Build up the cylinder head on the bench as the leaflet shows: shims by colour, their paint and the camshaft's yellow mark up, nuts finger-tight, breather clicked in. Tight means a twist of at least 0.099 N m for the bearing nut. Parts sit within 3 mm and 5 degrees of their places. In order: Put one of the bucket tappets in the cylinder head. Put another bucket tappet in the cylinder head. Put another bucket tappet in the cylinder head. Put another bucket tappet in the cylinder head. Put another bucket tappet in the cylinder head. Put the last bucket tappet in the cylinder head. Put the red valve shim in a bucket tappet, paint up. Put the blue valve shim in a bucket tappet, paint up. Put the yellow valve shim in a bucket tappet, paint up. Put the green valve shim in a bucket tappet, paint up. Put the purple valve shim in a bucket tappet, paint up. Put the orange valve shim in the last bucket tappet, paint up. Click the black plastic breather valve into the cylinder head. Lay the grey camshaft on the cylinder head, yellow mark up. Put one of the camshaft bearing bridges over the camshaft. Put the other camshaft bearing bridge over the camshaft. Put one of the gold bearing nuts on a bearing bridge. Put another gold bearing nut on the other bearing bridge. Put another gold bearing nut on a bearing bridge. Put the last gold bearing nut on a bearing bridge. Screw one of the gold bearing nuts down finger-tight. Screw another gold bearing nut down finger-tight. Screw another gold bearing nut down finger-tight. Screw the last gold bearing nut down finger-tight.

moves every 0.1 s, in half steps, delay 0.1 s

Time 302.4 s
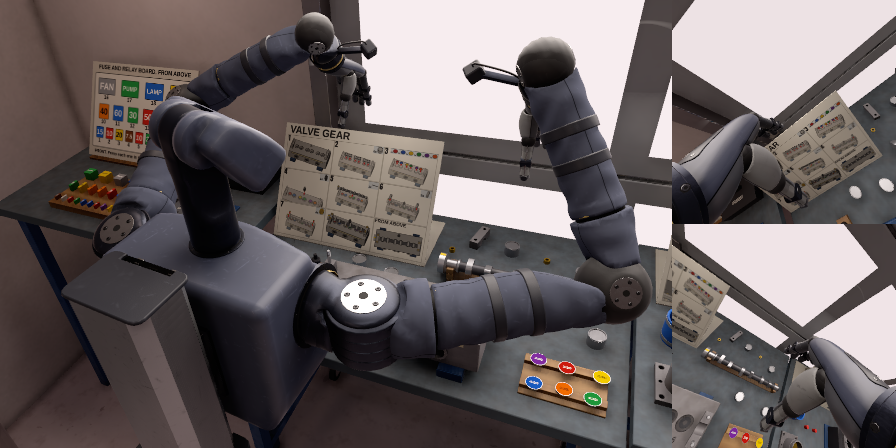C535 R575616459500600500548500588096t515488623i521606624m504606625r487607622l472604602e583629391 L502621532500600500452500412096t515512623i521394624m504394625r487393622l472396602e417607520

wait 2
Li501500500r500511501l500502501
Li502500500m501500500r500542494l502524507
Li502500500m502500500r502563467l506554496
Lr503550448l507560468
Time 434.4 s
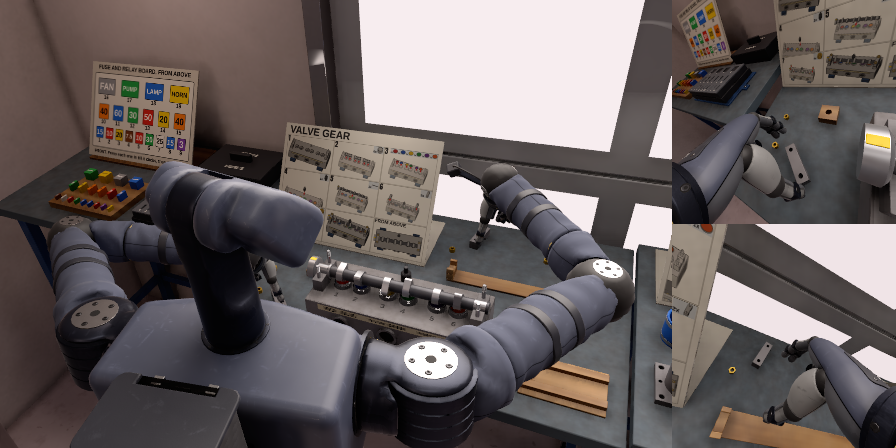C535 R573689511484598511557500582084t514497624i524596625m506596625r490540566l478539559e586643405 L451699485523597508533501405084t515503624i523404626m506404625r490460566l479461560e368643459

R510538591506508505500
R508534575505506504500
R507528553
R504514528503502500500
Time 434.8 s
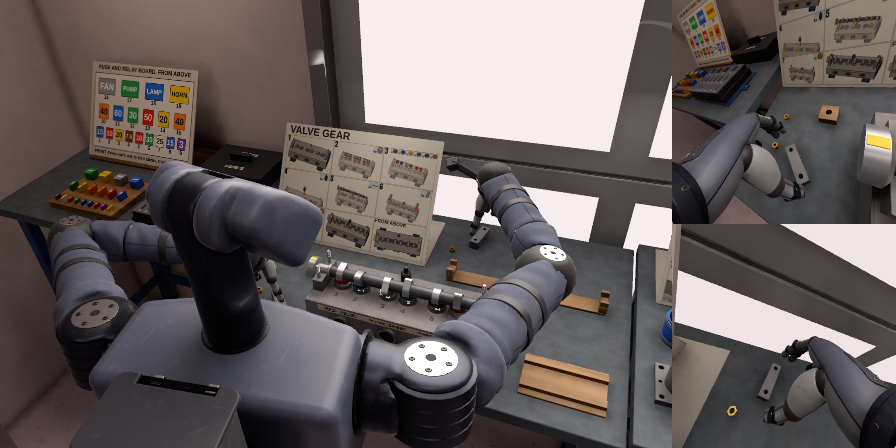C535 R575698529481597513560501580084t514497624i524596625m506596625r490540566l478539559e572648420 L451699485523597508533501406084t515503624i523404626m506404625r490460566l479461560e368643459

hold
R502498501
hold
hold
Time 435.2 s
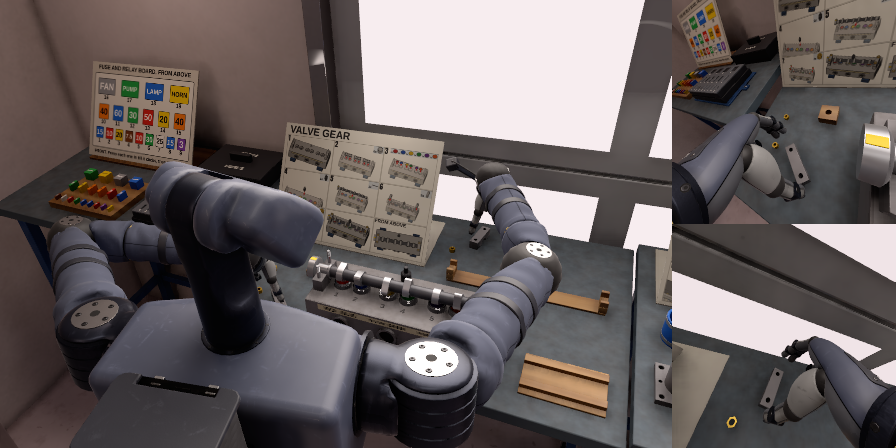C535 R575699531481597515561500579084t514497624i524596625m506596625r490540566l478539559e568649424 L451699485523597508533501405084t515503624i523404626m506404625r490460566l479461560e368643459

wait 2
R503514500 L500516500
R503532500e495508504 L502532501497500500500
R500546500500498500500 L503544500
R499546502 L503548500
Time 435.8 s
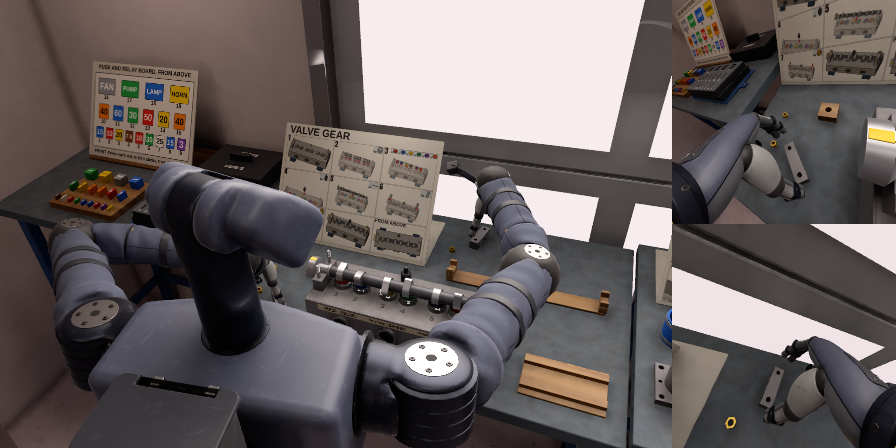C535 R576702531481597515561500579084t514497624i524596625m506596625r490540566l478539559e567650424 L451702485523597508533500405084t515503624i523404626m506404625r490460566l479461560e368644459

R500540500 L501540498
R500526500t501505500i500496500m500496500 L500526500t500495500i500504500m500504500
R500514500t501512500i500488500m500488500 L500514500t500488500i500511500m500512500
R500506500t500503500i500499500m500499500 L500506500t500497500i501500500m501500500
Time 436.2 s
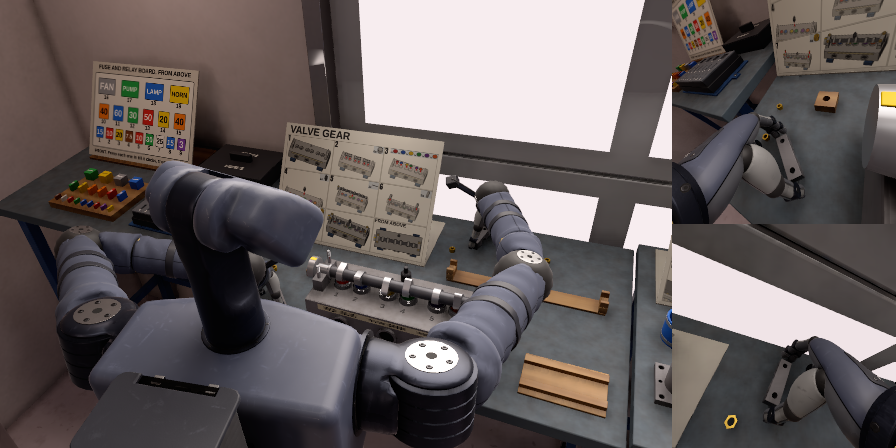C535 R576711531481597515560500580082t515498624i523595625m506596625r490540566l478539559e565653425 L451711485523597507533499405082t515502624i523405626m506405625r490460566l479461560e369649459

Rt500506500i500498500m500498499r500500499l501500499 Lt500493500i500503500m500503499r500500499l500500499
Rt500513500i500495500m500496499r500500497l501500497 Lt501486500i500506500m500506499r500500497l500500497
Rt501522499i499489500m500489499 L500500500t501478499i499511500m500511499l501500497
Rr500500497l501500497 Lr500500497
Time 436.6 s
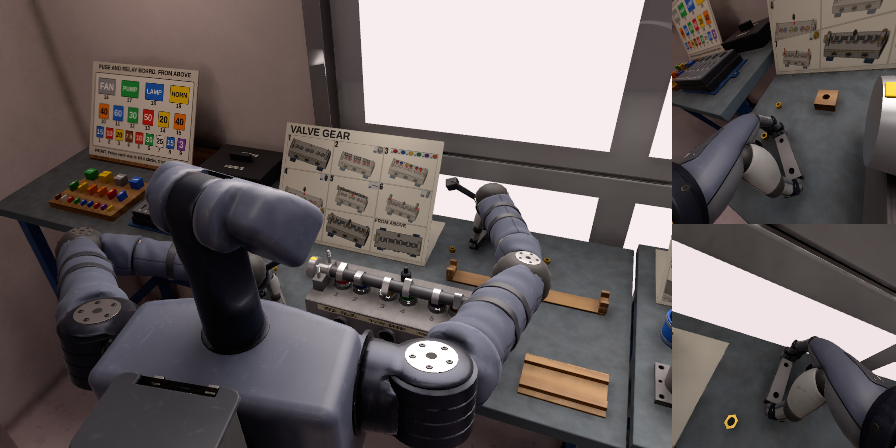C535 R576711532481597515560500580071t515505624i524590625m506591625r490540565l479539558e565654425 L451711485523597507533499405071t515495624i524410625m506410625r490460565l479461558e369649459

Rt501522499i499488500m500488499r500500497 Lt501478498i499511500m500511499r500500497l501499498
Rl501501498 Ll500500498
Rr500500497l500500498 L500496500500502500500r500500497l500500498
Rl500500498 L501470498r500500497l500500498
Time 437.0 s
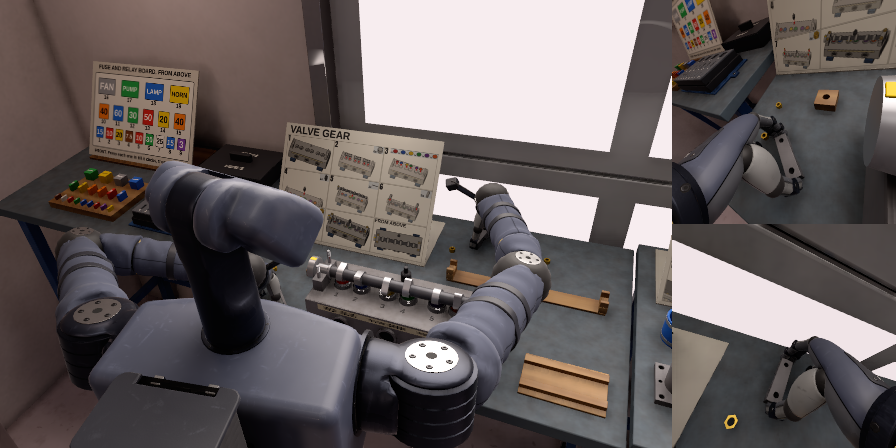C535 R576711532481597515560500580069t515506624i523589625m507589625r490540561l479540555e565654425 L451711485523597507533499405069t515494624i524410625m506410625r490460561l479460555e369649459

Rr500501497l500500498 L504442498500506500500
L510420497500520500500r500499497l500499498e482454497
L516412495500532500500e479444494
Rr500501498l500501499 L526410492500538500500
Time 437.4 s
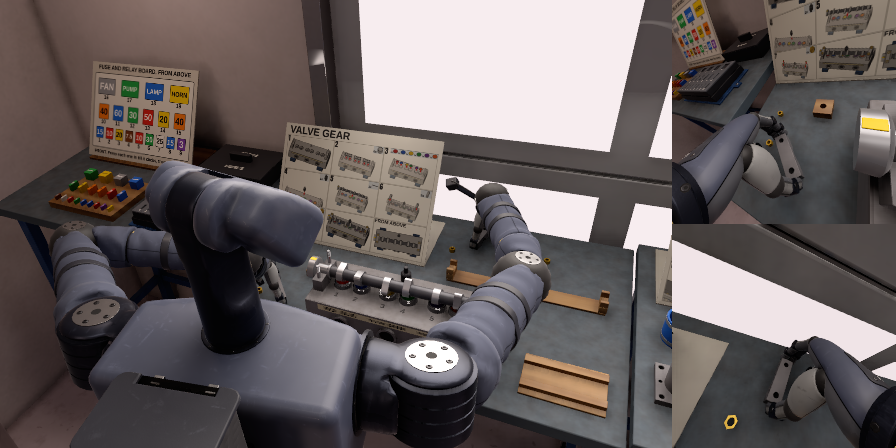C535 R576711532481597515560500580069t515506625i523589625m507589625r490541558l479540553e565654425 L452701485523597505526499403069t515494624i524410625m506410625r491459558l479460553e367644459

L534412488500538500500t500479499r499499499l500499499
L540414488500538500500
Rr499502499l500501499 L547420485500538500500
L553424483500538500500r500499499e520460510
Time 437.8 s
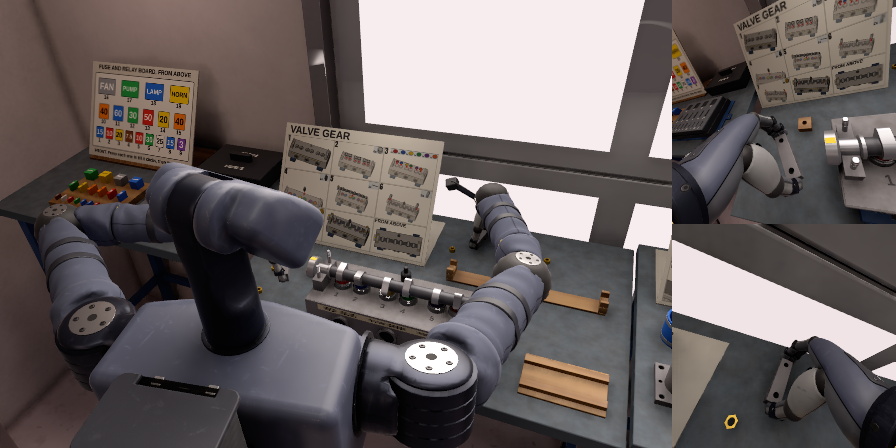C535 R575711532481597515560500580069t515506625i523589625m507589625r490542556l478541551e565654425 L459682483524597499497499400069t515494624i524410625m506410625r490458557l478459551e366634458

L560430481500538500500e527460514
L566446480501538498500
L567468479498534499500
L551500484498524499500
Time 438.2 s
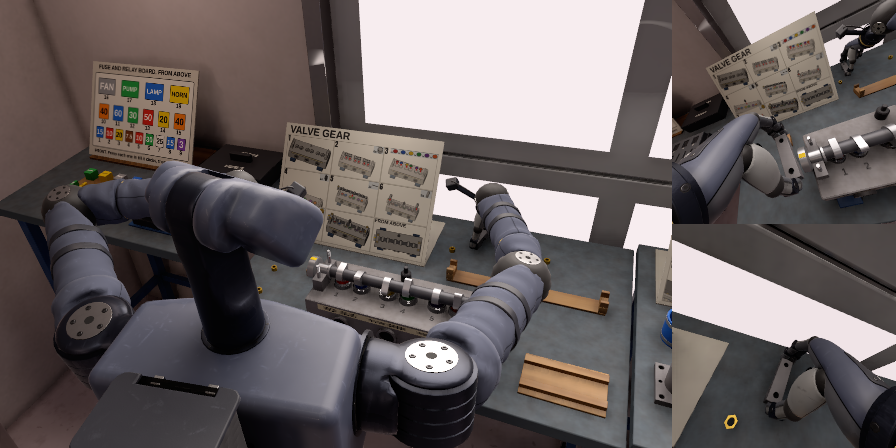C535 R576711531481597515560500580069t515506625i523589625m507589625r490543556l478542551e565654425 L472667478522597493469500405069t514494624i524410625m506410625r490457556l478459551e372627461

L530528490501512498500
L511526496501504498500
hold
hold
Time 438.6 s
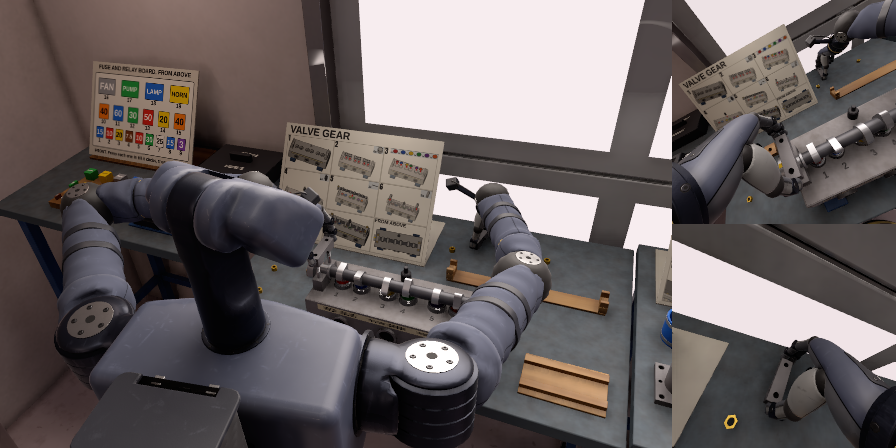C535 R576711532481597515560500580069t515505625i523589625m507589625r490543556l478542551e565654425 L480670476522597490458500409069t514494624i524410625m506410625r490457556l478459551e378629464

hold
L502504501499500502500
L502510501
L502512501
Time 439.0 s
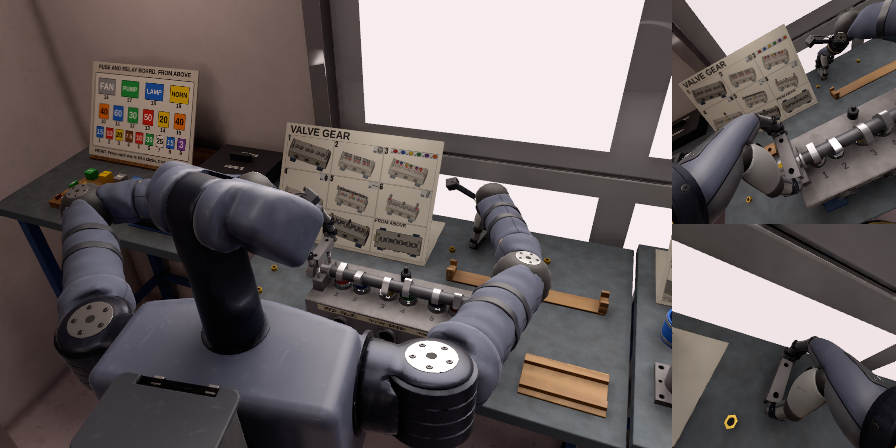C535 R576711531481597515560500580069t515505625i523589625m507589625r490543556l478542551e565654425 L480670476521597489458499409069t514494624i524410625m506410625r490457556l478459551e378629464

L500512500
L500516500t502478498
L500522500
L500524500
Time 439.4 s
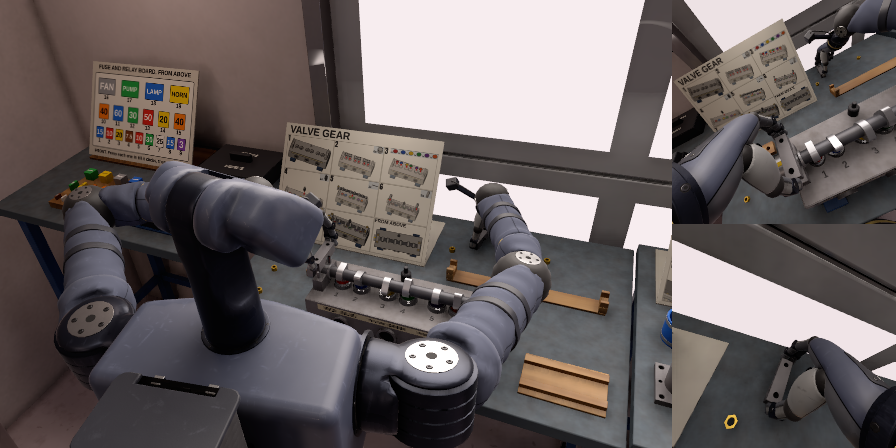C535 R576711532481597515560500580069t515505625i523589625m507589625r490543556l478542551e565654425 L480673476521597489458499409069t514494624i524410625m506410625r490457556l478459551e378630464

L500524497
L498518499
L500512500e500502500
L500506500e500498500
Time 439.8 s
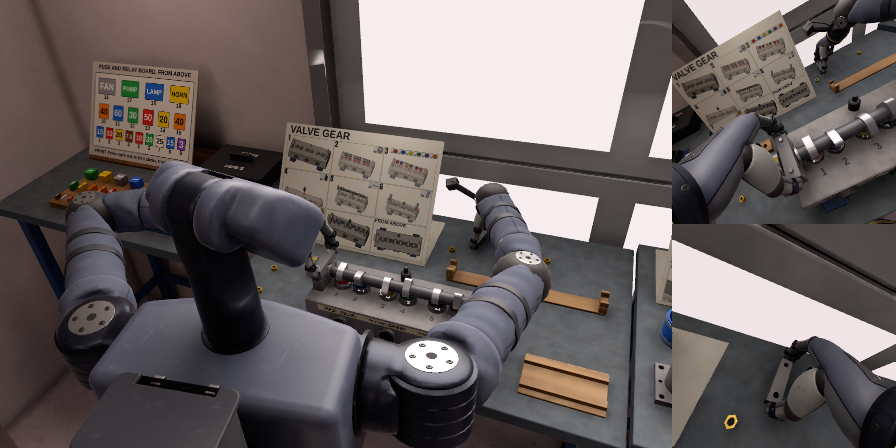C535 R576711532481597515560500580069t515505625i523589625m507589625r490543556l478542551e565654425 L480678476521597489458499409069t515494624i524410625m506410625r490457556l478459551e378633464

Le503494500
hold
hold
R497474490 L500500500t501484499i500508500m500509499
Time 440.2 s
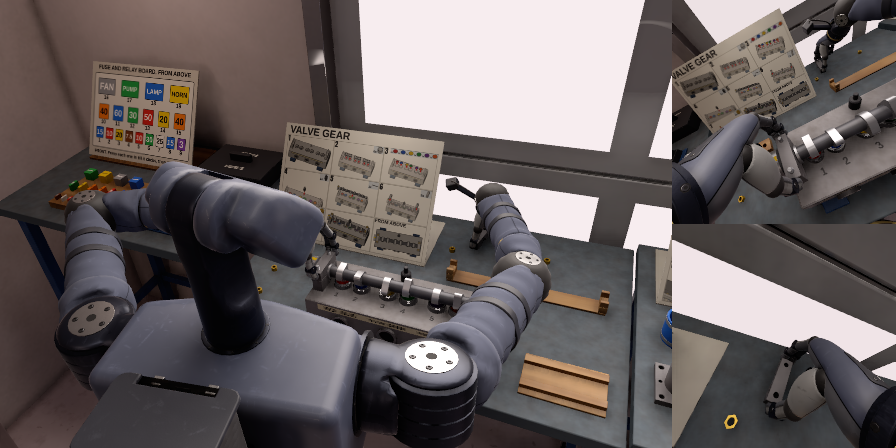C535 R576711532481597515560500580069t515506625i523589625m507589625r490543556l478542551e565654425 L480679476521597489458499409069t515494624i524410625m506410625r490457556l478459551e378633464

R494446478 L500502500t500495500i500503500m500503500
R490430454502496501500 Lt500501500i500499500m500499500
R484430429500494500500e577468433 L500498497t500502500i500498500m500497500
R483434414500494500500e577468420 Lt500503500i500497500m500497500
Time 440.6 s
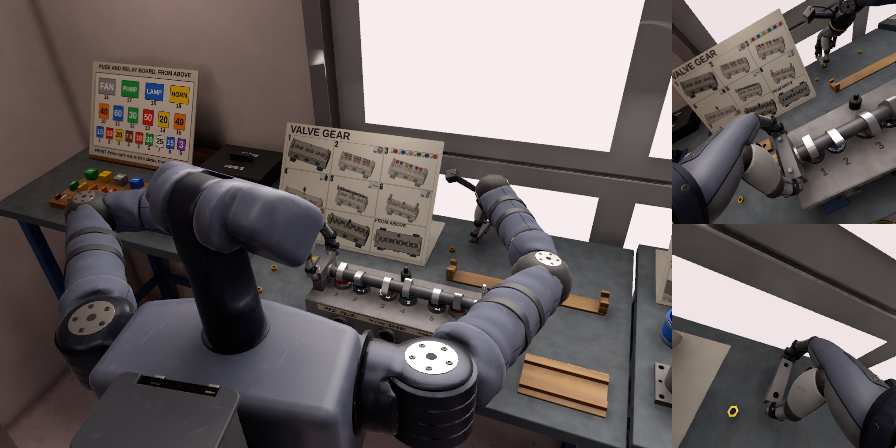C535 R574702527481597515560500580069t515505625i523589625m507589625r490543556l478542551e573651419 L480679476521597489458499409071t515496624i524410625m506410625r490457556l478459551e378633464

R478438410499492502500e564472423 L500494500t500504500i500496500m500496500
R477444406499492502500e555478422 L499476502t500505500i500495500r500500503l500501502
R477444406499492502500e546476427 L495458506500498500500i500498500r500501504l500502505
R478448404499492502500e541474423 L485460516500490503500r500502507l500501504
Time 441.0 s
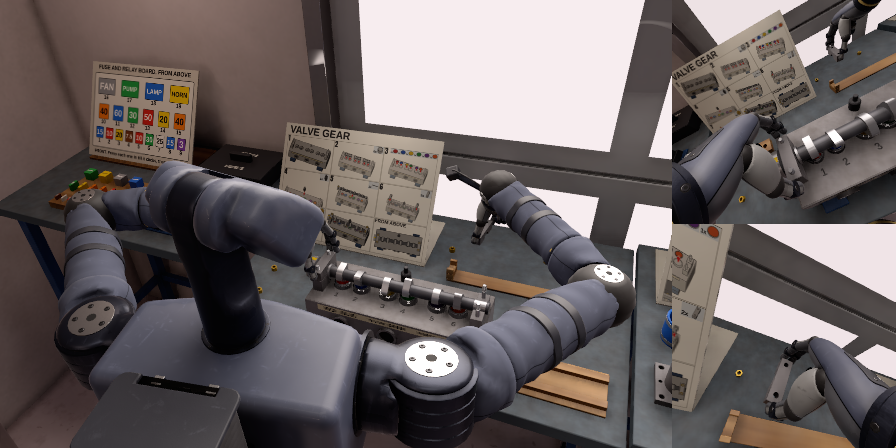C535 R570689507481597515556499583069t515505625i523589625m507589625r490543556l478542551e588644402 L480677476521597489458499409080t515500624i524405625m506405625r490458557l478459552e378631464

R476450403499492502500 L475472526501482506500r500501504
R476454403497492500500 L471482531501474508500r500500503l501500502
R476454403497492500500 L472486534500468510500r500500502
R475456402498492503500 L473492532501476508500r500500502l500500502
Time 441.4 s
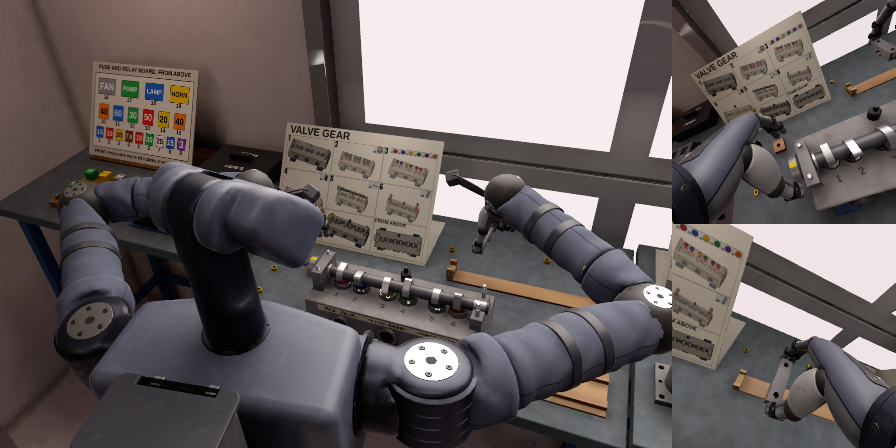C535 R565678486480597514551499586069t515505625i523589625m507589625r490543556l478542551e596640385 L475670481519598492470498405083t515502624i524405625m506405625r490459563l478460556e377627463

R476460400499492502500 L475494529501486506500r500500502l500500502
R475464398499492502500 L484498518
R475466398499492502500 L492500507r500501501
R475476398497492500500 Ll500501501
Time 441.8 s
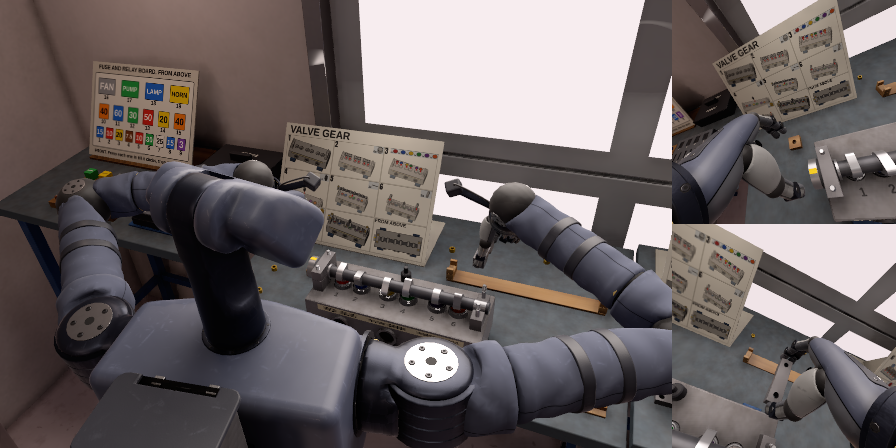C535 R560670465479597512547499588069t515505625i523589625m507589625r490543556l478542551e600637368 L470669487516599494482497402083t515502624i524405625m506405625r490459565l478460559e377626463

R476488400497492500500
R481506423
R488522450499496502500 Ll501500500
R493520477
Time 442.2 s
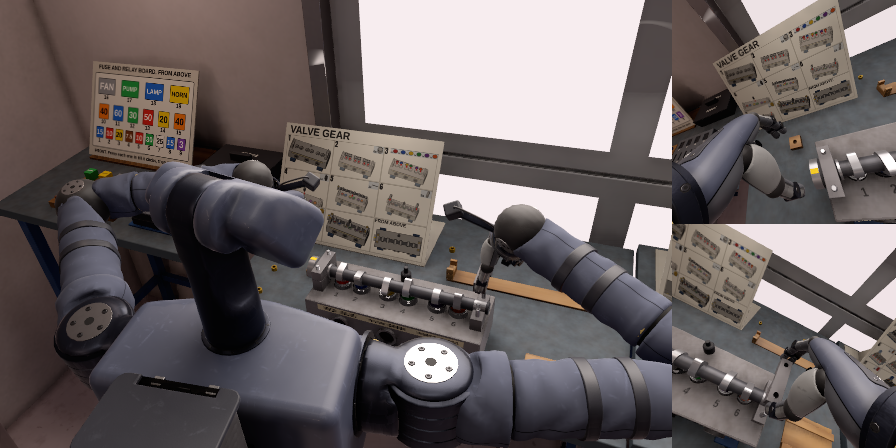C535 R555667444479597511543499590069t515505625i523589625m507589625r490543556l478542551e600636350 L470669487516599494482497402083t515502624i524405625m506405625r490460566l478461560e377626463

hold
hold
hold
R499504502498500499500
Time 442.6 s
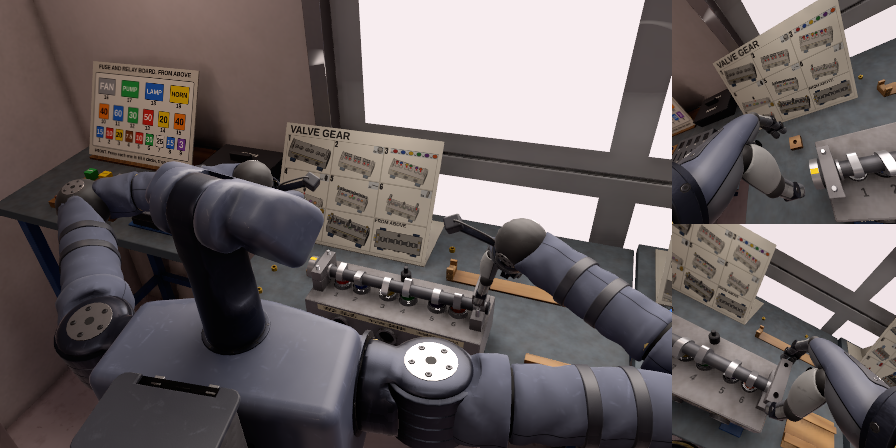C535 R554670441478597510542500591069t515505625i523589625m507589625r490543556l478542551e599636347 L470669487516599494482497402083t515502624i524405625m506405625r490460566l479461559e377626463

R499510502
R499514502
R500514500
R500516500
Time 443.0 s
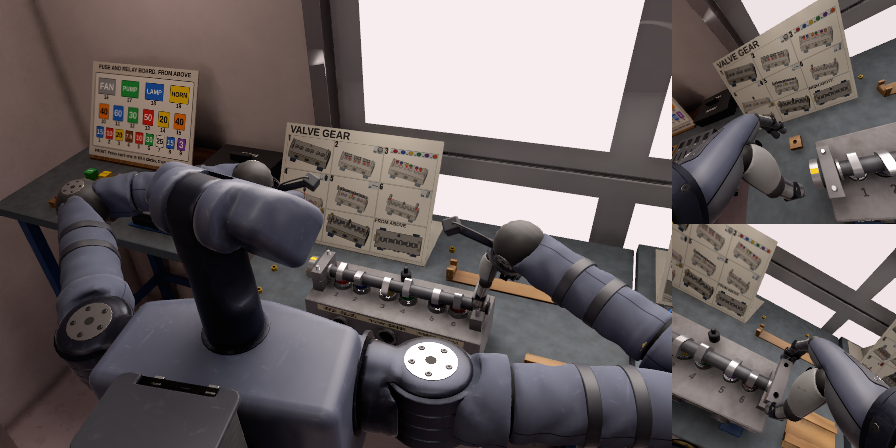C535 R554672442478597510542500591069t515505625i523589625m507589625r490543556l478542551e599636347 L470669487516599494482497402083t515502624i524405625m506405625r490460566l479461559e377626463

R500520500
R500524500501500498500
R500524500
R498520499
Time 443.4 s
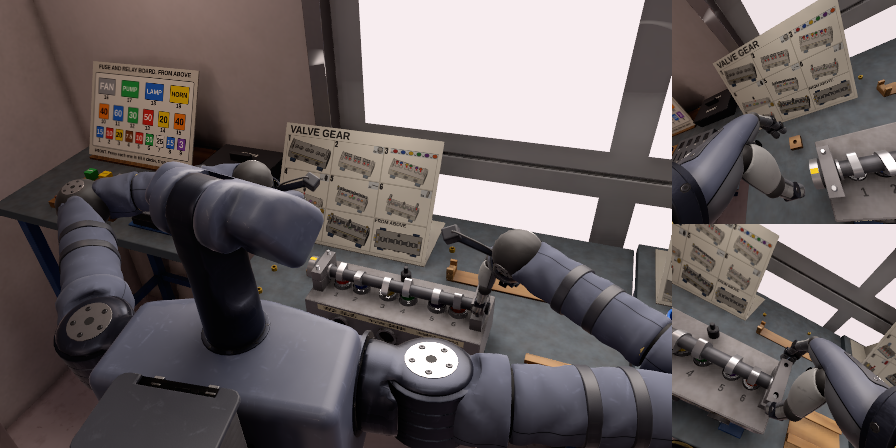C535 R554676442479597510542500591069t515505625i523589625m507589625r490543556l478542551e599636347 L470669487516599494482497402083t515502624i524405625m506405625r490460566l479461559e377626463

R500514500
hold
hold
hold
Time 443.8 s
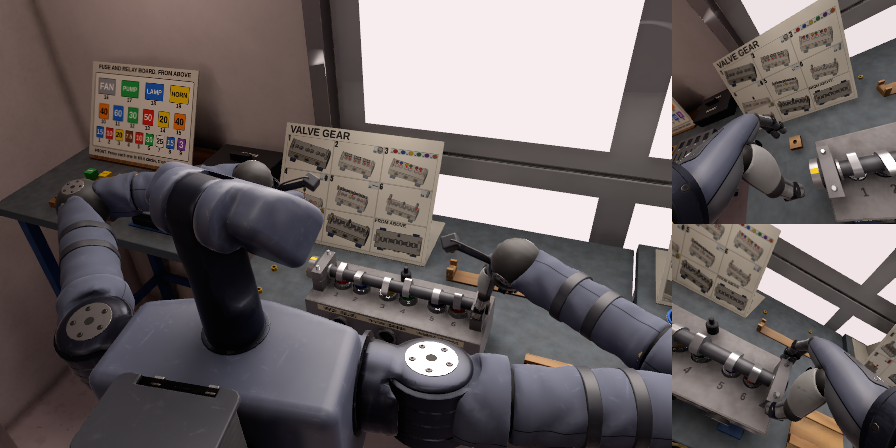C535 R554679442479597510542500591069t515505625i523589625m507589625r490543556l478542551e599637347 L470669487516599494482497402083t515502624i524405625m506405625r490460566l479461559e377626463

Lt500501500i499498500m499506500
Ri500489500m499490499 Lt500504500i496495500m498526492
Lt500508499i493492499m499546470
Lt500508499i493493498m501542455
Lt500506499m502522461
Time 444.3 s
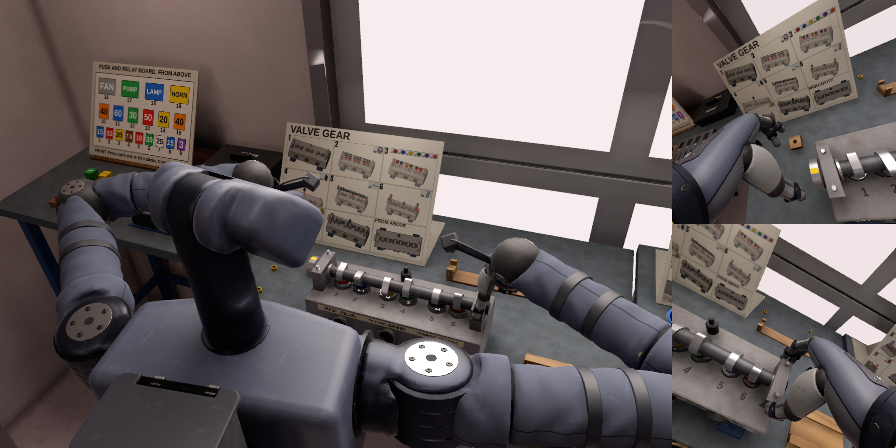C535 R554679442479597510542500591069t515505625i524589625m506589625r490543556l478542551e599637347 L470669487516599494482497402075t515506624i520399625m505434614r490460566l479461559e377626463

hold
Lm500501493
Li500499500
hold
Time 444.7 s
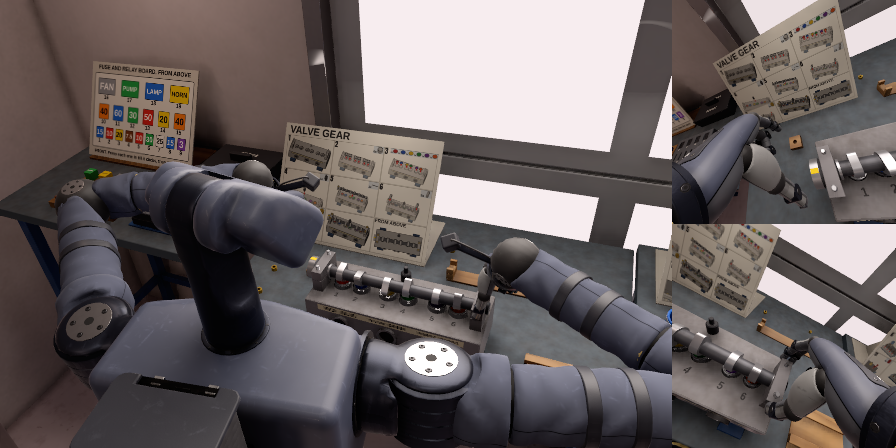C535 R554679442479597510542500591069t515505625i524589625m506589625r490543556l478542551e599637347 L470669487516599494482497402072t515512623i515395623m506457575r490460566l479461559e377626463

R500502500t500511500i500494500m500495500 L499494502t500492502i499516502
R500504500t500499500i500499500m500499500 L495484506t500488502i499519498
Rt500499500i500502500m500502500 L487494517502496501500t500488501i500515495
R498502499t500498500i500503500m500503500 L474520530500488503500t500490498i501512484
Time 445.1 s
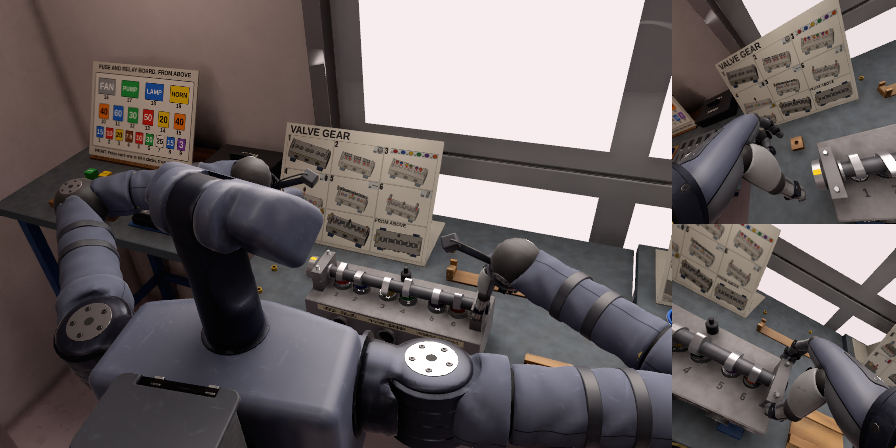C535 R554679442479597510542499591071t515503624i524590625m506590625r490543556l478542551e599637347 L469667488516599494482497402054t515503625i515412623m506457574r490460566l479461559e376625463

R498498499t500497500i500504500m500504500 L464546543499480507500t500491493i501511486
Rt500495500i500504500m500504500r500499502l500499501 L458558551501474508500t500489487i501510490
R502484501r501496504l501497503 L457564553501472508500t501489484i502510497e499520502
R502462501t500498500r500499505l500499504 L457568550501470508500t501489488i501506499e503516502
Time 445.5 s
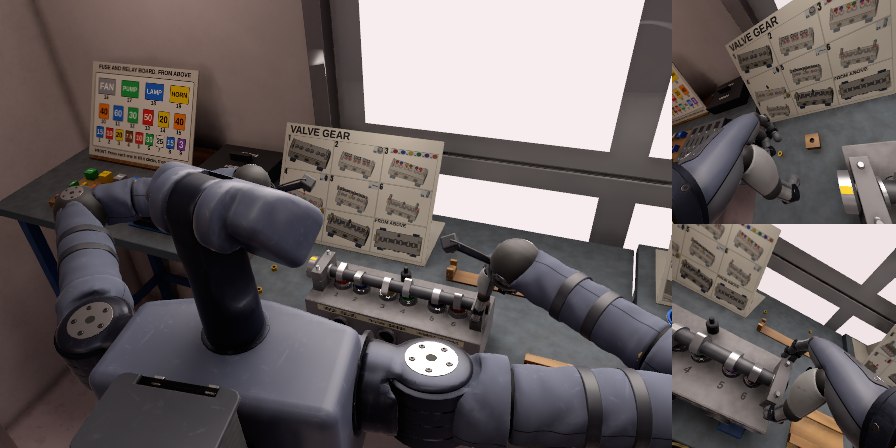C535 R554679442479597510542500591080t515499624i524594625m506594625r490542557l478541551e599637346 L461678498511599497498497400033t515489615i516426608m506457574r490460566l479461559e375629463

R507452510498504496500r500499503l501499503 L458568548503470510500t501489494i500505500
R517458523493508490500r500501505l501500505e506494548 L459570549501470511500t501490498i500504500
R524468534489512481500e506490570 L461570551500470510500t500499500i500501500e512510504
R526480538486514476500l500500504 L461572548501470508500t500499499i501504498m500500498r500500499l500500499
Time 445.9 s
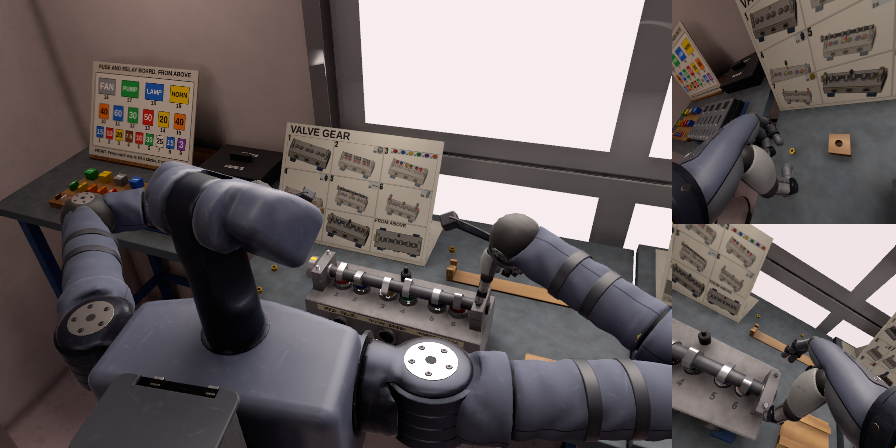C535 R557670445484598508546500589082t515498624i524595625m506595625r490541563l479539557e600636352 L452692509504600499521498402016t517476606i517432608m506457574r490460566l479461559e376633464

R526492538487514477500r500500502 L467564540502474507500t500499500i500501500m500499500r500500501l500500501e518542506
R526502535491510485500 L475552529502484507500t501497500r500500501l500500501
R519508525496506492500r500499501 L485534516t501497501m500500501
R510506510r500499501 L494514505t501496499i501505499m500500499r500500499l500500499
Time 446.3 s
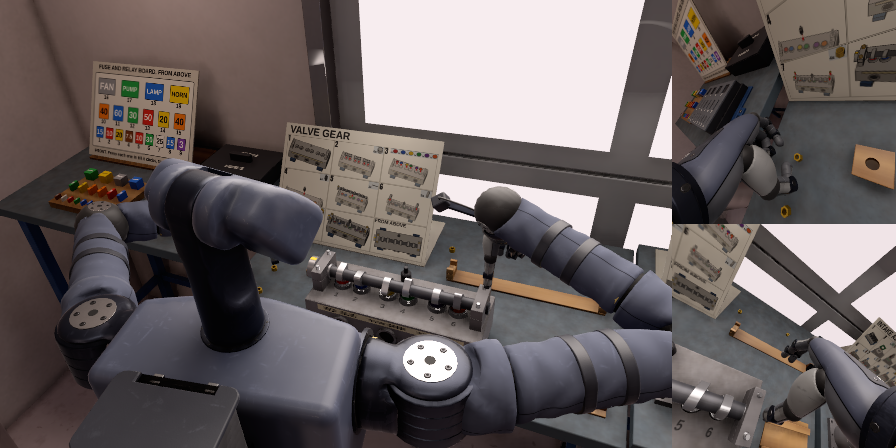C535 R563669453498600500553501585082t515498624i524595625m506595625r490541565l478539560e600635367 L445706517500600500536500407015t517475606i517433608m506456574r490460566l479461560e380640465

Lt500498500i500501500m500500501r500500499
Lt500497499i500503499m500500499
Lt500500501i500498500m500500501
L500506500500494500500t500501500l500500501
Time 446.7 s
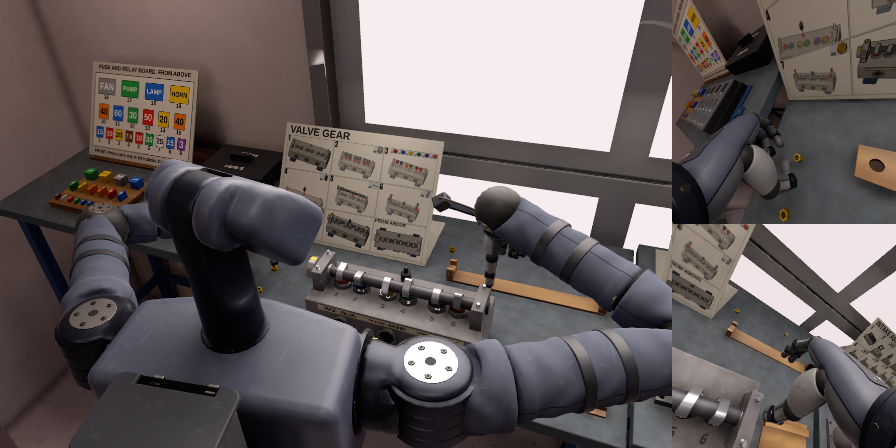C535 R564669453499600500554500584082t515498624i524595625m506595625r490540566l478539560e600635368 L445706517499600500536500407010t518471606i518436607m506456574r490460566l479461559e380641465

L503520500498484499500r500500501
L503534500500480497500
L501540498501480498500
L500538497500484500500
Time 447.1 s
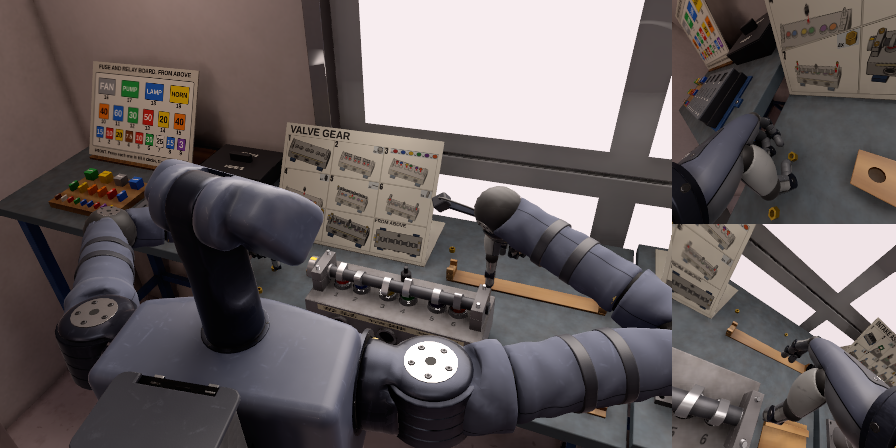C535 R564669453499600500554500584082t515498624i524595625m506595625r490540566l478539560e600635368 L445712517501600500546500411012t517472606i518434607m506456574r490460566l478461560e382643466

L501530498
L500520500t500495500i500504500
L500510500
Li500505500
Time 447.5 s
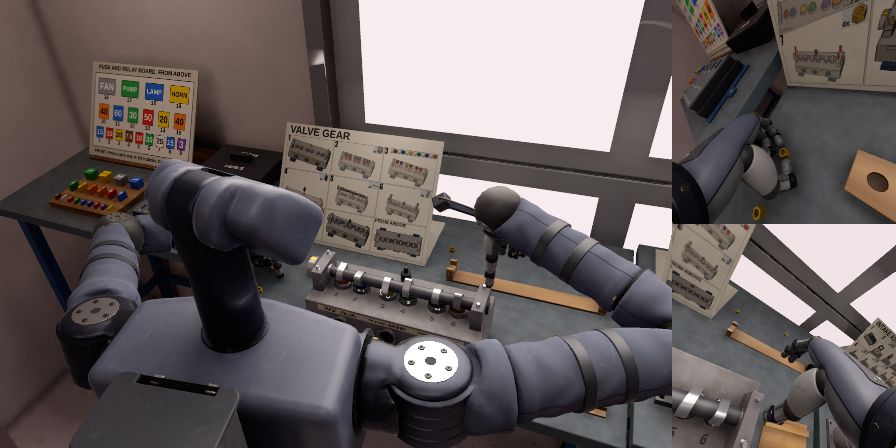C535 R564669453499600500554500584082t515498624i524595625m506595625r490540566l478539560e600635368 L445717517501600500551499414009t517470606i518436607m506456574r490460566l478461560e385647466

Lt500498500i500505500
hold
Lt500498500i500505500
Lt500497500i500500501
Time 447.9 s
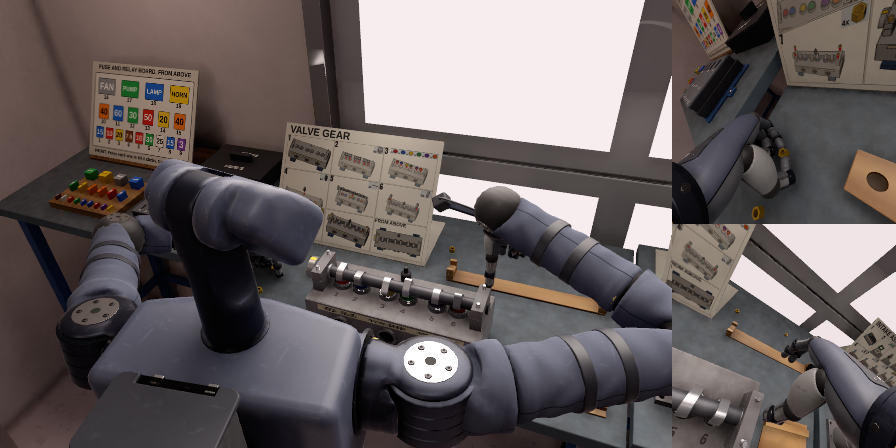C535 R564669453499600501554500584082t515498624i524595625m506595625r490540566l478539560e600635368 L445718517501600500551500414004t517467606i518441608m506456574r490460566l478461560e385647466

Lt500500499i500501499m500500499r500500499l500500499
Lt501498498i501503498m500500497r500500497l501500497
Li501504498
Lt501496498i501505498m500500497r500500497l501499497
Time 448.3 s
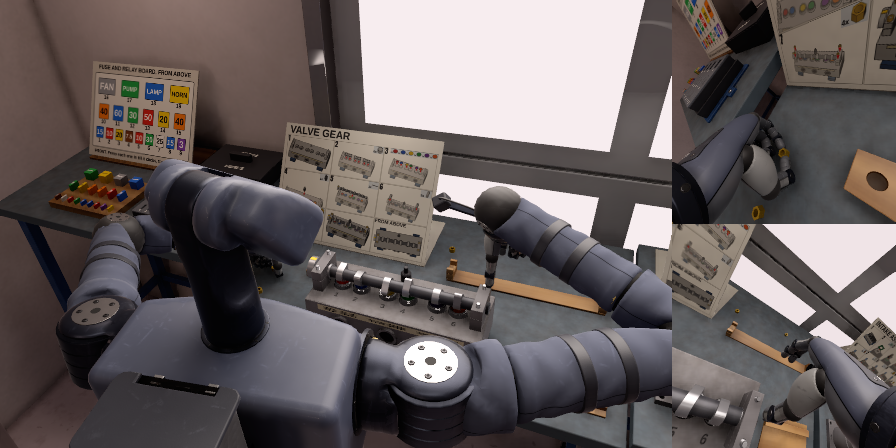C535 R564669453499600500554500584082t515498624i524595625m506595625r490540566l478539560e600635368 L445718517501600500551500414003t518467606i519442607m506456572r490460564l479461558e385647466

Lt500496499m500500497r500500497l501499497
Lm500500497r500500497
Rm500499500 Lm500500497r500500497l500500498
Rt500498500i498503500m499488499 Lm500500497r500500497l500500498
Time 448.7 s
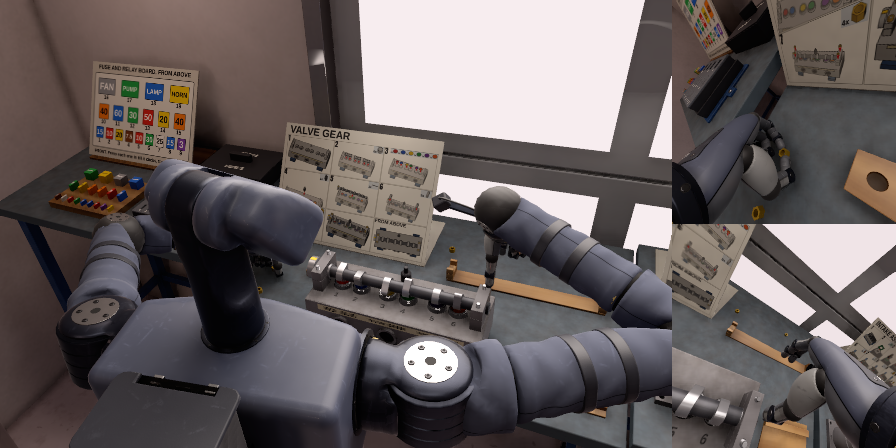C535 R564669453499600500554500584082t515498624i524595625m506595625r490540566l478539560e600635368 L445718517501600500551500414002t518466606i519442607m506456569r490460561l479460555e385647466

Rt500494500i495507500m499461482
Rt500491499i493509499m499455463 Lm500500497r500499498l500499498
Rt500493498i494506498m501466458
Rt500496499i498503499m501487472
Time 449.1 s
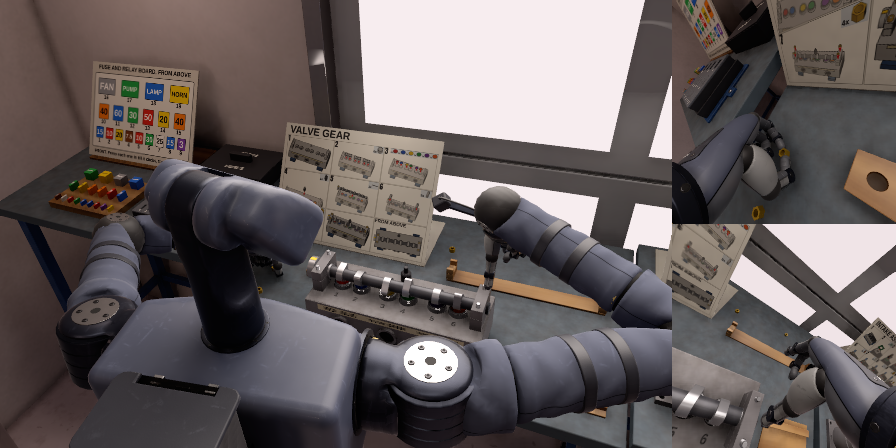C535 R564669453499600500554500584072t515491624i518604625m505551597r490540566l478539560e600635368 L445718517501600500551500414002t518466606i519442607m506456565r491460558l479460552e385647466

Ri498502499m501497489 Lm500499498r499499499l500499499
Rm500499494
Rm500500495
R500498500t500503501i500497501 L500498500r500499499
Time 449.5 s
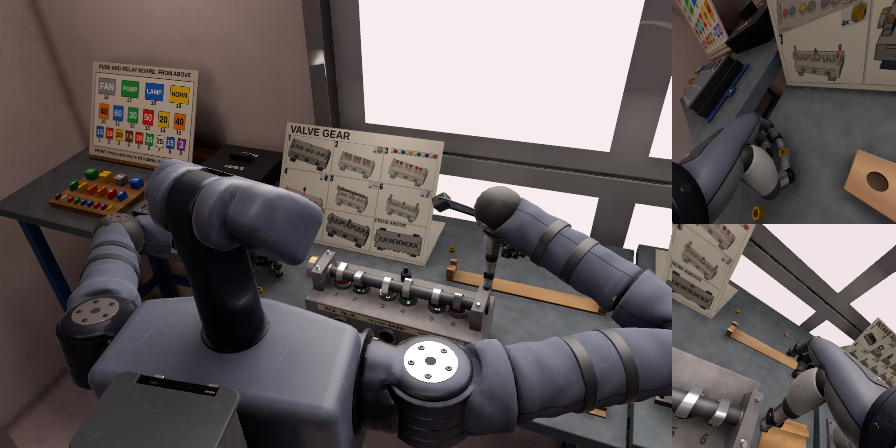C535 R564669453499600500554500584071t515488623i515604624m506544577r490540566l478539560e600635368 L445718517501600500551500414003t518466606i519442607m506455563r490459557l478458551e385647466

R505490506t500511501i500489501 L501480498e500486503
R515484517t500511501i500488501 L502454497e498474503
R532500537t500512500i500489496 L514428485500508500500e492464501
R549524558t500509496i500490489 L530410470500516500500e496454502
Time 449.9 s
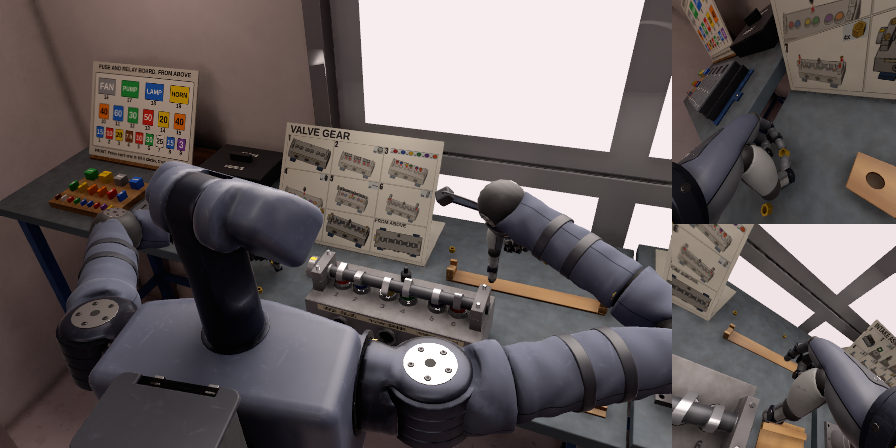C535 R566668456499600500554500584054t515499624i515591626m506544574r490540566l478539560e600635369 L446711516501600500550500413003t518466606i519442608m506455563r490458556l478458551e384645466

R561544568t500511489i501488482 L545410459500520500500
R567552574t501512483i501490486 L555416452500522500500
R567554577501500498500t501510486i501491493 L560424445499524502500
R565556576t501512492i501490499e491510541 L562428442499524502500
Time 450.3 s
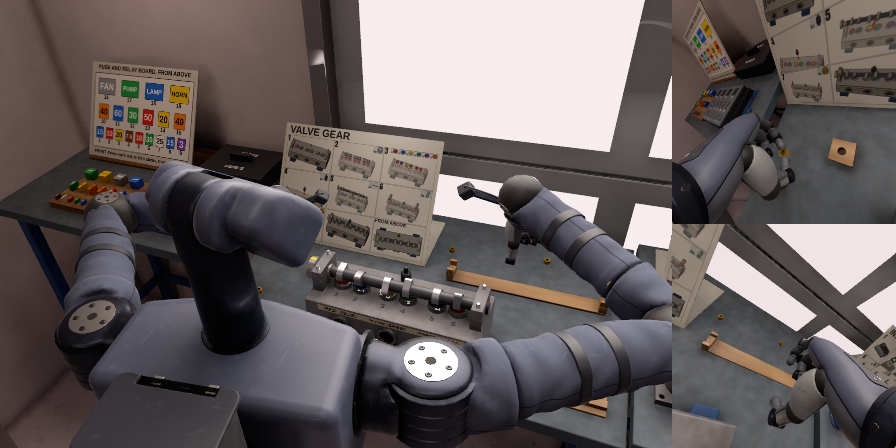C535 R579677471499600500554501584031t516514611i516576608m506544574r490540566l478539560e599638375 L456692507501600500536500407003t518466606i519442608m506455563r490458556l478458551e385636467

R565556573t500510498i500495500e487512546 L566434437498522499500e538460507
R565554573t501509499i501495500 L567438436498522499500
R563560572t499499499i500498499 L571446434500522500500
R563560572500500497500t499496500i500498500 L571458434500522500500
